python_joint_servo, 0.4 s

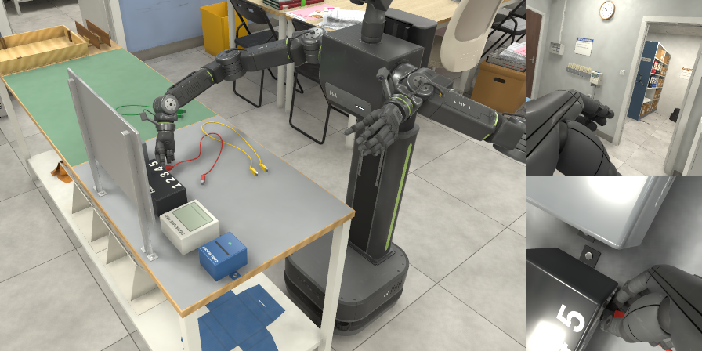R joints 66 49 -75 61 105 -54 104, 652 -285 44, 38 86 -34, 10 -40 -91, 7, tips 14 41 104, 17 58 106, 4 63 106, -8 32 49, -18 31 46. L joints -13 86 40 138 39 -67 120, 487 339 398, 81 -35 -46, -52 -79 -32, 81, tips 13 10 103, 18 -89 104, 3 -89 105, -11 -90 102, -24 -88 86. Torso joints 675. Base. Camera 1154 871 912, -50 -63 -60, -79 62 1
right.servo_j([1.148, 0.848, -1.308, 1.061, 1.832, -0.943, 1.823])
right.gripper.move(0.007)
right.move_thumb(0.014, 0.041, 0.104)
right.move_index(0.017, 0.058, 0.106)
right.move_middle(0.004, 0.063, 0.106)
right.move_ring(-0.008, 0.032, 0.049)
right.move_little(-0.018, 0.031, 0.046)
left.servo_j([-0.232, 1.509, 0.700, 2.406, 0.686, -1.173, 2.098])
left.gripper.move(0.081)
left.move_thumb(0.013, 0.010, 0.103)
left.move_index(0.018, -0.089, 0.104)
left.move_middle(0.003, -0.089, 0.105)
left.move_ring(-0.011, -0.090, 0.102)
left.move_little(-0.024, -0.088, 0.086)
torso.move(0.675)
base.move(0.000, 0.000, 0.000)

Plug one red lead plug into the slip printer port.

right.servo_j([1.145, 0.871, -1.310, 1.100, 1.827, -0.936, 1.840])
right.gripper.move(0.000)
right.move_thumb(0.014, 0.047, 0.102)
right.move_index(0.017, 0.054, 0.105)
right.move_middle(0.002, 0.057, 0.103)
right.move_ring(-0.008, 0.032, 0.050)
right.move_little(-0.018, 0.032, 0.046)
